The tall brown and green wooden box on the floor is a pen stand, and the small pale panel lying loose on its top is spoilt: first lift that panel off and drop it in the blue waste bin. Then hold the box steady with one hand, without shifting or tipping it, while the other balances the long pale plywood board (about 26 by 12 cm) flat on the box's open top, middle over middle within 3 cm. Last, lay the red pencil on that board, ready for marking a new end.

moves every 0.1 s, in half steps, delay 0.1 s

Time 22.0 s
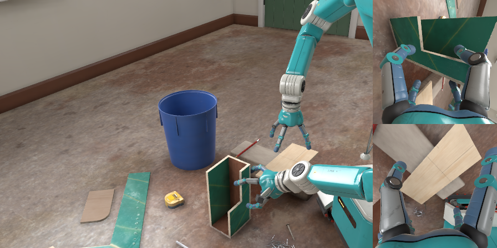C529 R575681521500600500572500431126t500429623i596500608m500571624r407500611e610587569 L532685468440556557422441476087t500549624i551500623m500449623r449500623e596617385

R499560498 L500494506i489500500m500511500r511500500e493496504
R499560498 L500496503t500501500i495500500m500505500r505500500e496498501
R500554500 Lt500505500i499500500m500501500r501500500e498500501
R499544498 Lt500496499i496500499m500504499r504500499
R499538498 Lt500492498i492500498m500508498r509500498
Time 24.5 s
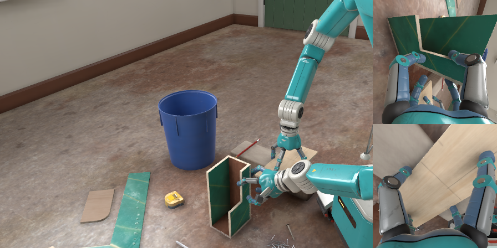C529 R574702521500600500572500430104t500440623i589500614m500557623r412500616e609599560 L532685469440556557422442476061t500542623i532500622m500468622r461500623e595616386

R501488502i494500504r503500502 Lt500493499i499500500m500501500r509499498
R501470502 Li498500500m500502500r509499498
R499448498t500525500i494500503 Lr509499498
R497430500500502500500 Lr509499499
R493416495i494500503r503500502 Lr508499499
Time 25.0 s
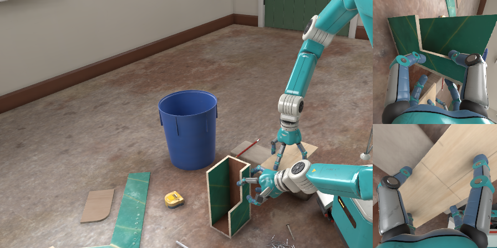C529 R574693521500600500571500430104t500440623i584500617m500557623r413500616e609594564 L532685469440556557422442476059t500542623i531500622m500469622r461500623e595616386

R488402492i494500503 Lt500494499i501500500m500499500r507499499
R485396489 Li502500500m500498500r506499499
R478394487 Lt500495499i503500500m500497500r506499499
R471398478 Lr506498499
R459404470 Lt500494499i499500500m500501500r509498498
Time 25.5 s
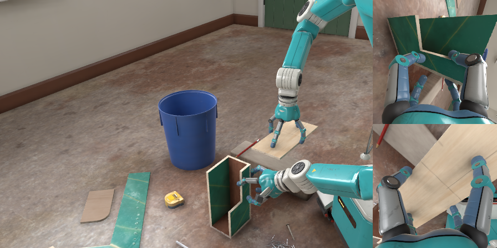C529 R569667517500600500571500430104t500440623i582500618m500557623r413500616e604581571 L532685469440556557422442476062t500542623i533500622m500467622r461500623e595616386

R444424458 Lt500493499i497500500m500503500r509498498
R431444446500498500500 Lr509498498
R420468436 Lr509498499
R415484433 Lr508498499
R416496432 Li501500500m500499500r507498499
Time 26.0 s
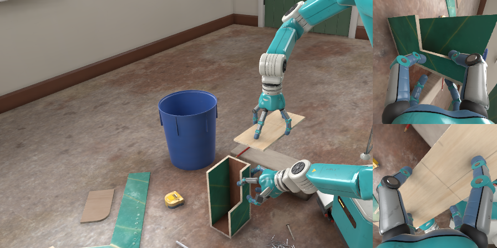C529 R550654503500600500572500430104t500440623i582500618m500557623r413500616e588586562 L532685469440556557422442476059t500542623i531500622m500469622r461500623e595616386

R415498430500498500500 Lt500495499i503500500m500497500r506498499
R414498432 Lt500496500i503500501m500497501r505498500
R415498433 Lt500495500r506498500
R422500438 Lt500493500i499500500m500501500r509498499
R428502443500498503500 Lt500493499i497500499m500503499r510498498
